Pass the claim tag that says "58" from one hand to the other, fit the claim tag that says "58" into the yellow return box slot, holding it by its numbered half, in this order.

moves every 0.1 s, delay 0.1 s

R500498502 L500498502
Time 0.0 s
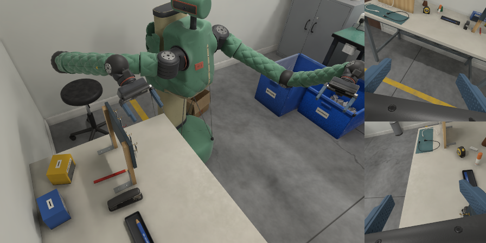C544 R473648414557553437425502433110e350660525 L670671458437544436429501571110e677723588

R500496502 L500496502
R500491501e501491495 L500491501e499492497
R500484501e501483495 L500484501e498485497
R499477502e501478495 L500478502e498479497
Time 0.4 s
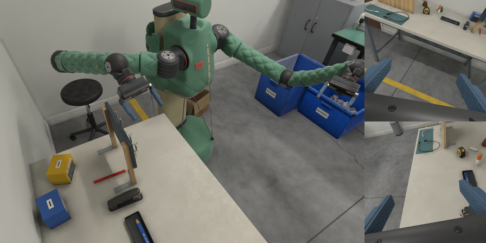C544 R473645414557553437425502433110e350657525 L670667457437544436429501571110e677720588

R499472502e501476494 L500474502e499476497
R500471502e502475493 L500472502e500474496
R500475502e502477493 L500474502e499477496
R500479501e501479494 L500478502e498480497
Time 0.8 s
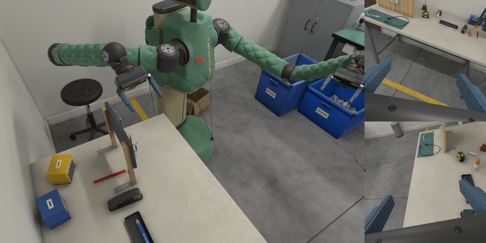C544 R473635414557553437425502433110e350649525 L670657458437545436429501571110e677712588

R500477501e501477495 L499477501e499478497
R500478502e501478495 L499478501e499479497
R500479502e501479495 L500479502e499480497
R500478502e501479494 L500479502e499480497
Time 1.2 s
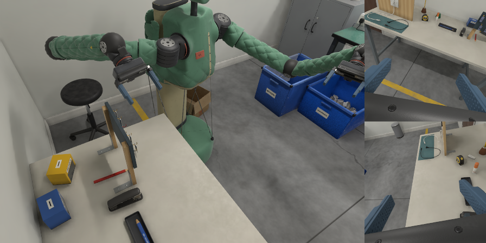C544 R473625414557553437425502433110e350638525 L670647458437545436429501571110e678700588

R500479502e501480495 L500480502e498481497
R500478502e501478495 L500479502e498480497
R500481502e501478496 L500481502e498481498
R500487502e501482497 L500487502e498485499
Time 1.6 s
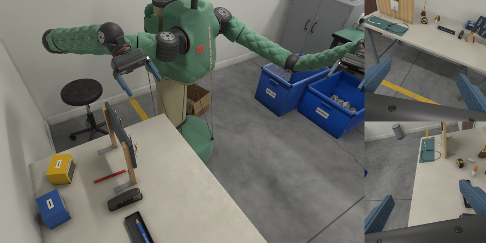C544 R473618414557553437425502433110e350632525 L670640458437545436429501571110e677694588

hold
L500498501
hold
hold
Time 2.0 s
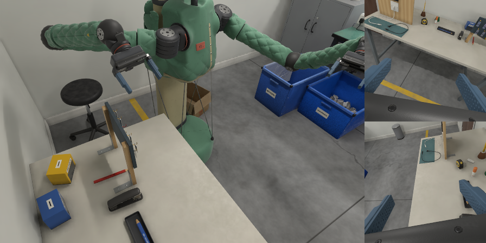C544 R473616414557553437425502433110e350628525 L670638457437545436429501571110e677691588

R499497502
B499500499
B493498494
B483494484
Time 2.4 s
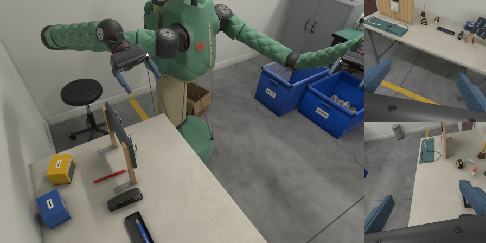C544 R473616414557553437425502434110e349628526 L669638457437544436430501571110e677691588

B472490473
B462487463
B453484455
B446482449
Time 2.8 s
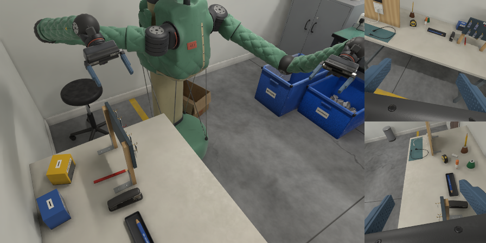C544 R434616427550553431418502442110e325628553 L634638448430545444438501578110e658691577

B441481445
B438481442
B438481441
B440481442
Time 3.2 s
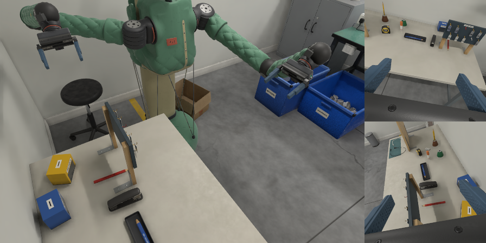C544 R387616450539553425411502455110e301628583 L588638441423545455450501587110e634691567

B445482448
B452484454
B460487462
B471490472
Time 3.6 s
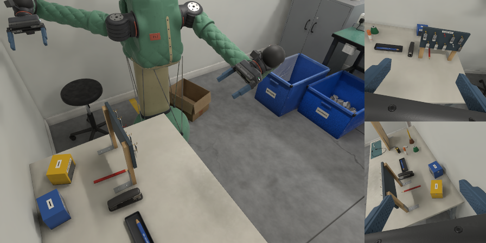C544 R343615480528553420405502468110e277627626 L541638442417545467463502593110e603691559

B482494482
hold
hold
hold
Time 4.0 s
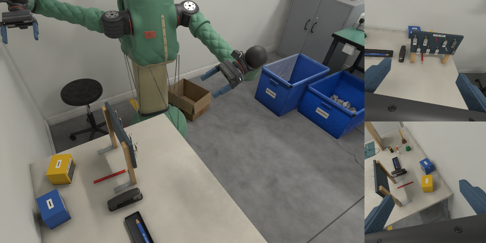C544 R333616489524553419404502473110e270627642 L528638442416545470467501595110e592691557

hold
hold
hold
hold
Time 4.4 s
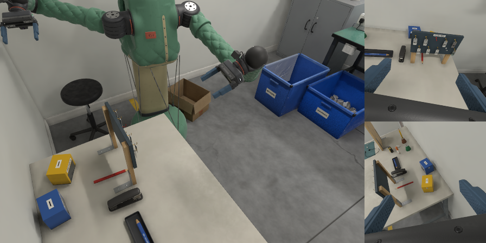C544 R332616490524553419404502473110e270628644 L528638443416545470467501595110e592691557

hold
hold
hold
L496502501499500501492
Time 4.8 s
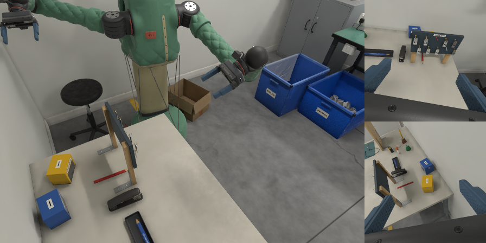C544 R333616489524553419404502473110e270627643 L528638442416545470467501594110e592691557

L491507499499499502483
L484514495498498504500
L478520492497498506475
L471528490497498508500
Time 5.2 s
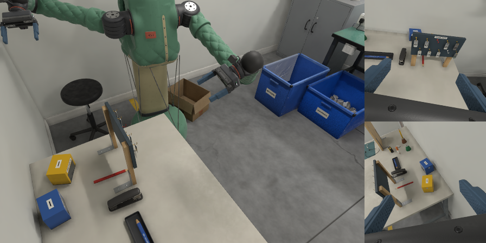C544 R333616489524553419404502473110e270628643 L522645440414539467465502594110e588698557

L468530489497497508466
L466533488496497509500
L465532488496497509488
L467531488496497509500
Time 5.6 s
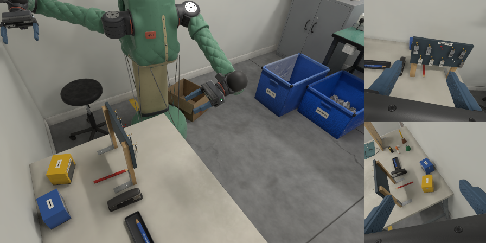C544 R333616489524553419404502473110e270627643 L509657435411528463462502592068e580709558

L467531489496497509491
L467533489496497509500
L467532488496496509492
L467532488496496509500
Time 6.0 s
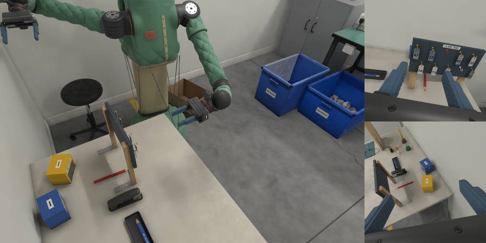C544 R333616489524553419404502473110e270627643 L494672429410514458457502590051e567724560

L467531488496497508492
L466533488496497509500
L468531488496497509491
L467532489496496509500
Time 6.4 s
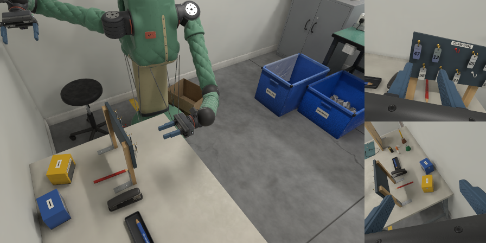C544 R333616489524553419404502473110e270627643 L478688422412498453453502588034e545738563

L469529489496496508500
L471528490497497508500
L476523492497498507500
L483516495498498504500
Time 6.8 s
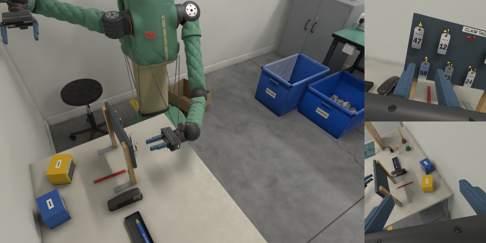C544 R333616489524553419404502473110e270627643 L467699417415486450449500586034e531743564

L489511497499498503500
L496503499
hold
hold
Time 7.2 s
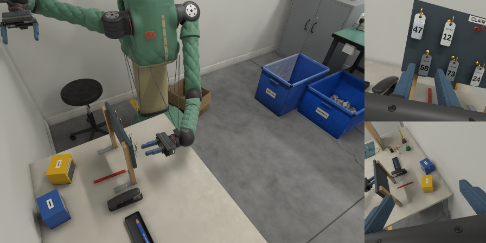C544 R333616489524553419404502473110e270627643 L462704416416482448447500585034e523746565

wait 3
L501497502
L501496502
hold
hold
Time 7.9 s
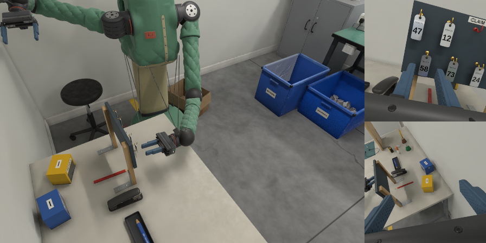C544 R333616489524553419404502473110e270627643 L462703416416483448447500585034e523745565

L500498502
hold
L497498500500500500497
L490496495
L483494491
L481495490
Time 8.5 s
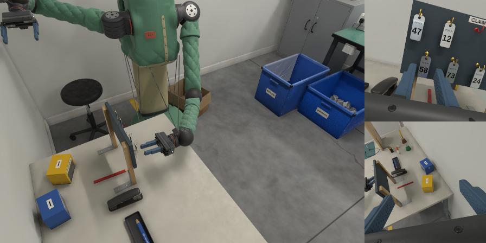C544 R333616489524553419404502473110e270627643 L460703415416483448448500585031e522745564

L484495492
L488495495
L494497498499500500500
hold
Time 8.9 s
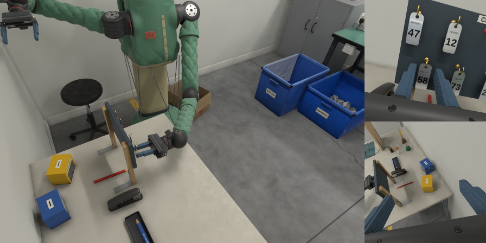C544 R333616489524553419404502473110e270627643 L453701411416483448448500585031e517741560

L500498500
L501498501500500500469
Le502496496
hold
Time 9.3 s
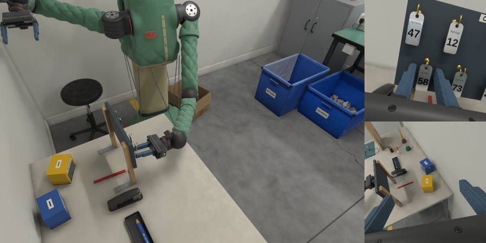C544 R333616489524553419404502473110e270627643 L453702410416482449448500585031e517741560

hold
L501498501500500499500
L501498501504500494500
L502498502508500488500
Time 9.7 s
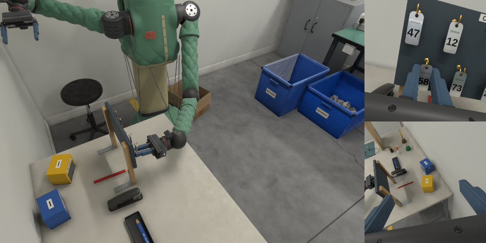C544 R333616489524553419404502473110e270627643 L453702410416483449448500585019e518740560

L503498503509500484500
L503498503510500483500
L503497503510500483500
L503497503510500482500
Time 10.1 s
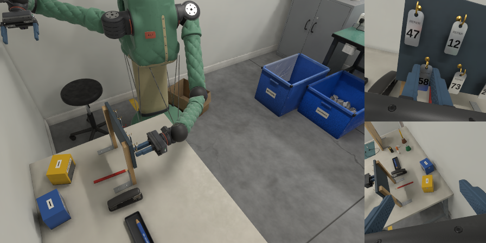C544 R333616489524553419404502473110e270627643 L453702411415507448448500585019e532734556

L503498503510501482500
L504497503510501483500
L503497503511500483500
L503497503510500482500
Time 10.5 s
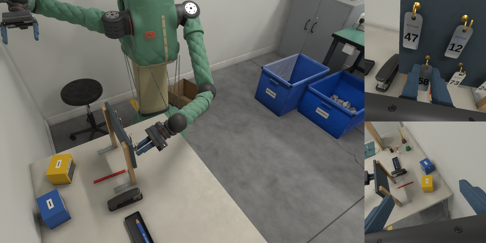C544 R333616489524553419404502473110e270627643 L454702411420536452448500586019e543722549

L504496503510500482500
L504496503510500483500
L503495503510500483500
L502495503511500483500e493458478
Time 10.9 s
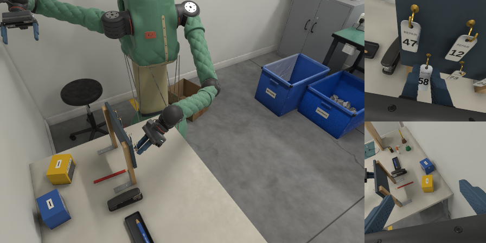C544 R333616489524553419404502473110e270627643 L456701412435565460448500585019e546704539

L502495503510500483500
L503495502510500482500
L502495503510500482500
L501494503510500483500
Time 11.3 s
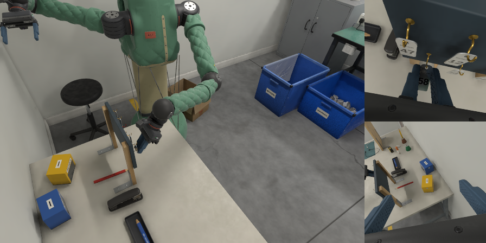C544 R333616489524553419404502473110e270627643 L457700413454584472448500585019e543688531

L501495502510500483500
L501495502510500483500
L501494502507500488500
L500494501
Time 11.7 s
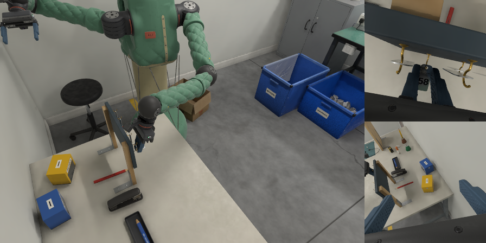C544 R333616489524553419404502473110e270627643 L457699413476596485448500585019e533675526

L501492501
L502491502
L508490506
L514491510e510499501
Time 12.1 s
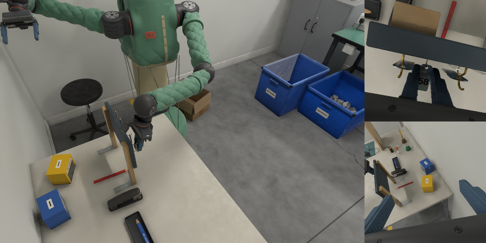C544 R333615489524553419404502473110e270627643 L457696413478597486448500585019e533674526

L519491513e516500502
L520490513
L514492509
L506496505
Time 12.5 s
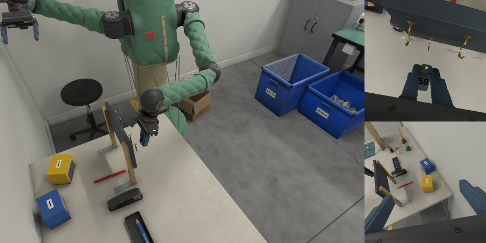C544 R333615489524553419404502473110e270627643 L464693417478597486448500585019e542675528

hold
hold
R504499501501499500496 L500497503499502499500
R509500501501499500491 L501496505498504498500
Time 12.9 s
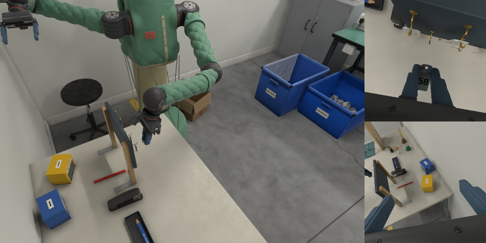C544 R332616489524553419404502473110e270627643 L465692418478597487448500585019e543675528

R514501500502498500500 L501494507497508497500
R519502499504496500495 L501492510496511496500
R524503498506495499500 L501491512495514495500
R527504498506495499496 L501491513495516494500
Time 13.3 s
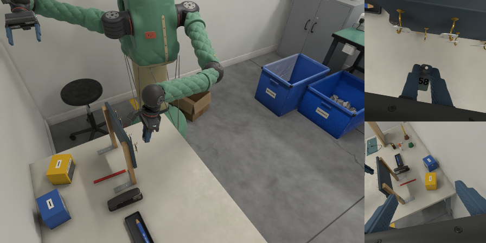C544 R338617488527556422405503469097e269626639 L465691420481597485458506591019e546674528

R528505498506495499500 L501490514494517493500
R528504498506494499495 L501489515494517493500
R528504498506494500500 L501489515494517494500e508491500
R528504497506494500496 L501489514494517494500
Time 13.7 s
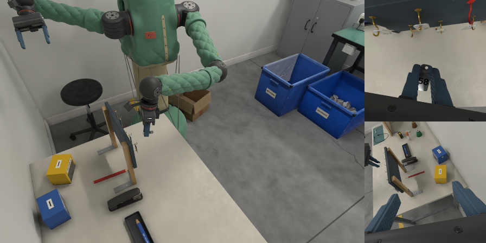C544 R351620487535563431408508461088e267624625 L465687427487597480486518597019e552671530

R528504498506494499500 L501489514494516493500
R528505498506495499495 L501490514494516493500
R528504498506495499500 L500489515494517494500
R528504498507494499496 L500489514494517494500
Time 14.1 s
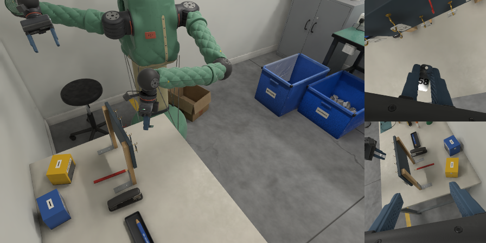C544 R361622485540568439411512456079e267624615 L466683431491596474509527596019e556669531

R528504498507494499500 L500489514494517493500
R528504498506495500496 L500489514494517493500
R528504498506495500500 L500489514494517494500e508489501
R528504498506494499495 L501489514494517494500e509490502
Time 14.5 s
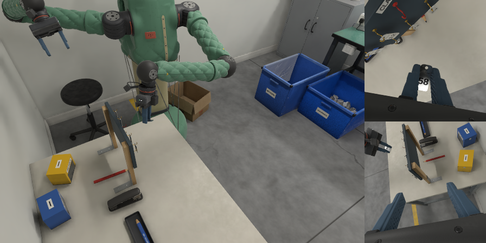C544 R375625484545574450415518450071e267625595 L465679438493594467539533586019e563665533

R527504498506494499500 L500489514494516494500
R528504498506494499496 L499489515494517493500
R528504498506494499500 L500489514494517493500
R528504498506495499495 L500489514494517493500
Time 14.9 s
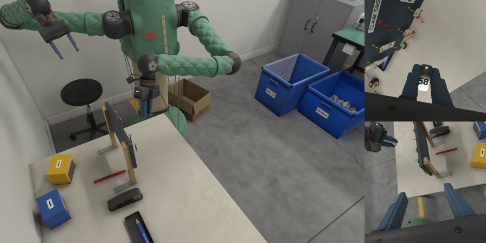C544 R385627482550577460420523445062e269628582 L465676442493592461559535572019e567662534

R527503498506495500500 L500490514495516494500
R528504498506494500496 L500488515494517494500
R528504498506494499500 L499489514494517494500e510491504
R528503499506494499496 L499489515494517493500
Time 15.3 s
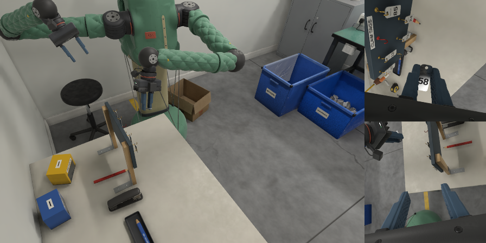C544 R396630481553580472425529441053e274635564 L465672448492589455579534552019e572659536

R526503499506495499500 L500489514494516493500
R526504498507495499495 L499489514494517494500
R527503498506495500500 L499489515494517494500
R528503498506495500496 L500490514494516494500
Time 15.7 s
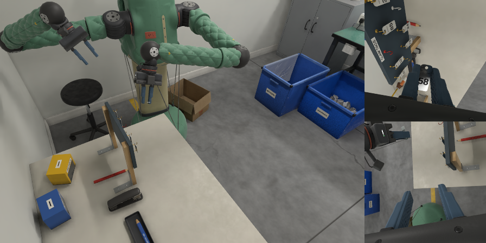C544 R408632480556582485430536438044e281644546 L464667453488585449592528527019e578655538

R528503498506494499500 L499489514494517494500
R527504499506494499496 L498489515494517493500
R526504499506495499500 L499488515494517493500
R526504499506495499495 L498489515494517493500
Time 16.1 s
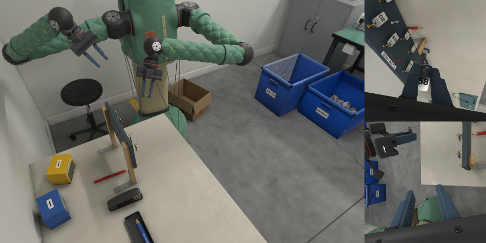C544 R420634478557582497436542436036e292651530 L463664459483582445598520500019e582652541

R527503498506494500500 L499489515494517494500e509493505
R527503498506494500496e529514469 L499490515494516494500
R528503498506495499500 L499489515494516494500
R526502499506495499495 L498488515494517493500
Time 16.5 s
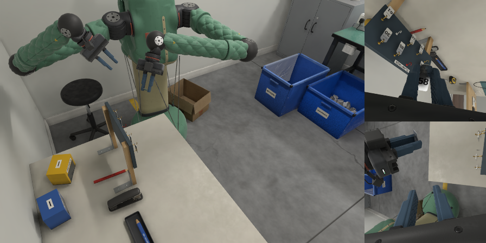C544 R431637477557581509441549435027e303658517 L463660465478579443596509474019e587647544

R527504499506494499500 L498490516494517493500
R526503498506495499496 L499490515494517494500
R526503498506495500500 L499490515494517494500
R527503498506495500500 L499489515494517494500
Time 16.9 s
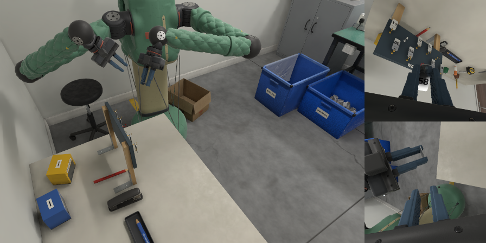C544 R442639476557579521447556436018e314662507 L462656471471577443587496451019e591644546

R524502499505495499500e526508482 L499490514495515494500
R519502499505496499500 L499492512496512495500
R513500500503497499500 L498494510497509497500
R509500501502498500500 L499495507498506498500
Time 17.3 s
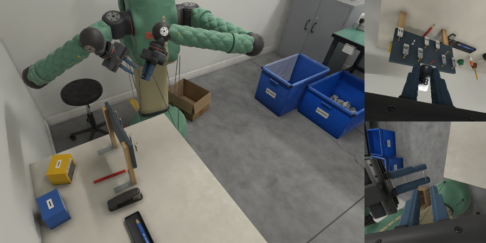C544 R452640474556577532452561437018e325665500 L461652476465575444573484434019e594642549

R505499501 L500497504498503499500
L501498502
R501498502
hold
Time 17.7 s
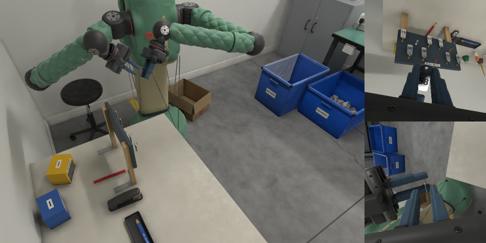C544 R455641474555576535453562438018e327666498 L461651477463574444569481430019e595642549

hold
hold
R501498502
R501497503
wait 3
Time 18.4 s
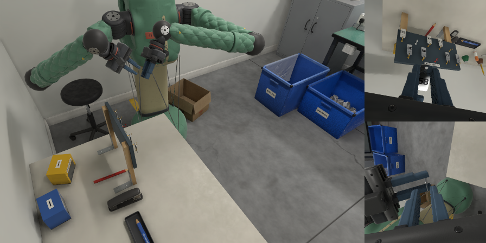C544 R455640475555576535453562438018e328666498 L461651477463574444569481430019e595642550

R504505504
R508511506500500499500
R510513506
R509511505
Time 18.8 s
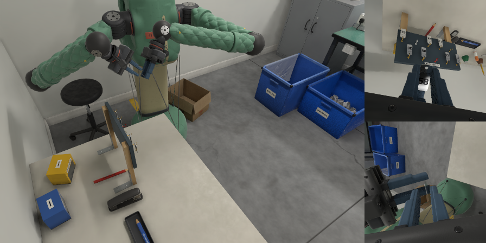C544 R457644476556575535454563438018e328667498 L461651477463574444569481430019e595642550

R507508505
R505504504
hold
R501499502
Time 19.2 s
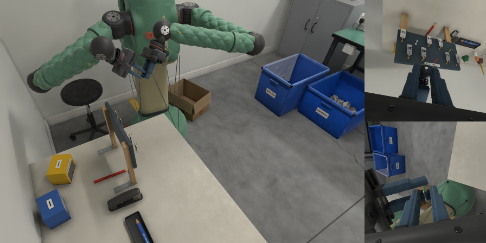C544 R459647477556575535454563438018e328669498 L461651477463574444569481430019e595642549

R500499502500500500482
hold
hold
R501498501
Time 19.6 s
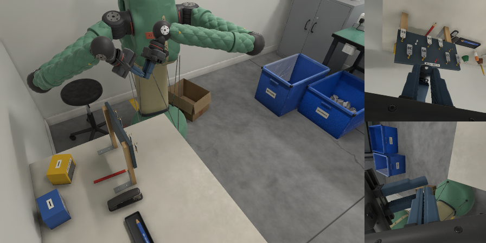C544 R459647477556575535454563438000e328669498 L461651477463574444569481430019e595642549

L501498502500500500523
hold
hold
hold
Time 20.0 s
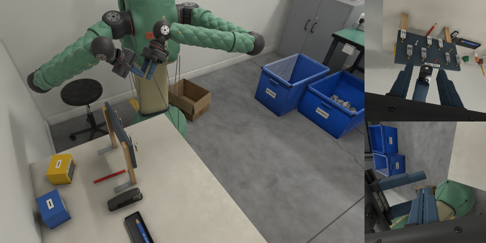C544 R459647477556575535454563438000e328669498 L461651477463575444569482430042e595642549

hold
R500497501 L502494505
R498495500 L506490508
R494493498499500501500 L513486513500500499500
R490493494498501502500e496494501 L521486517500501497500
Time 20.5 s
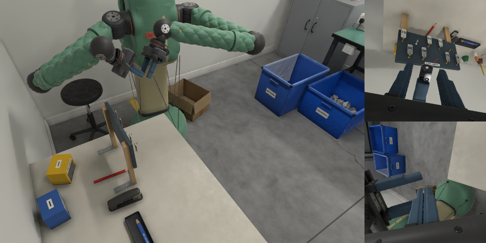C544 R459647477556575535454563438000e328669498 L462650479463575444569481430042e596641550

R484495489496504503500 L529491520501501495500
R477498483494506505500 L538499519502502492500e523492521
R471502476491508508500 L544507518502502490500
R466506472489510509500 L548513517503502489500
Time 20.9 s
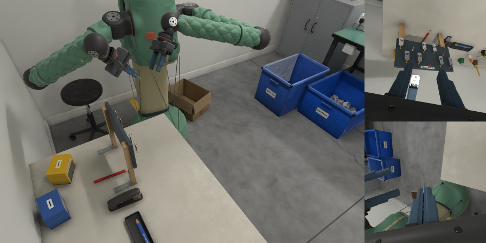C544 R452645471554580528448557437000e324665501 L474647486468578446566477428042e605636558

R465508471488511510500 L549516516503503489500
R463508470488511511500 L551515515503503488500
R464508471488510511500 L549515515503503488500e523499528
R463508471488511510500e486492511 L549515516503503488500e523499529
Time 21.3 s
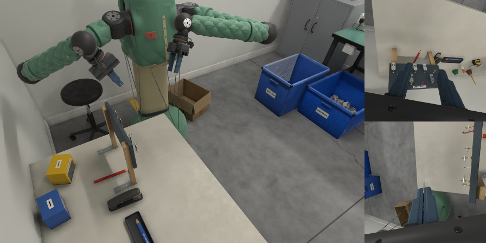C544 R437649458544589506431538438000e315661506 L495653493479584450559470425042e617636571

R462507470488511510500e486492511 L550515516503502488500e523501530
R462506470487511511500 L549515516503502488500e520502529
R463507471488511511500 L549515515503502488500e519503529
R463506471488511510500 L548515515503503489500e518503530
